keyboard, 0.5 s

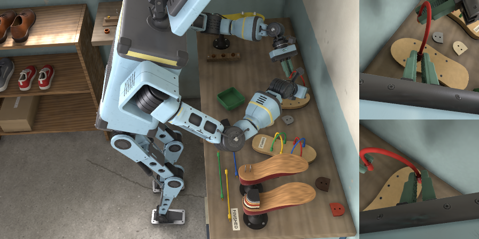R 452 1317 1265, 62 60 51, 72 -18 -67, 10. L 411 1315 1365, 26 61 -75, -94 0 -33, 10. Base. Camera 1440, -5 76 65, 100 7 0

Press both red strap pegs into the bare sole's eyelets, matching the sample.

R> a1 f49 w5 i11 e4 j1 x9 L> a1 f51 s2 k9 l3 x10
